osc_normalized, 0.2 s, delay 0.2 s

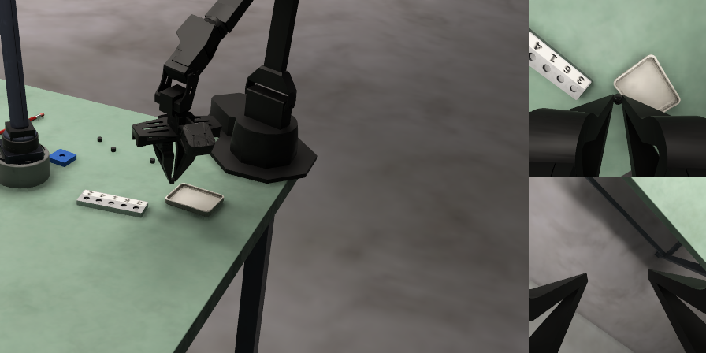R 395 -470 198, -6 -1 -100, -2 100 0, 66. L 184 223 63, -3 -1 -100, 0 100 -1, 9. Camera 1438 -306 838, -76 43 -49, 44 89 10

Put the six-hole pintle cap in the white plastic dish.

[0.000, 0.000, 0.000, 0.000, 0.000, 0.000, -1.00, 0.001, 0.083, -0.062, 0.004, 0.004, 0.007, 0.81]
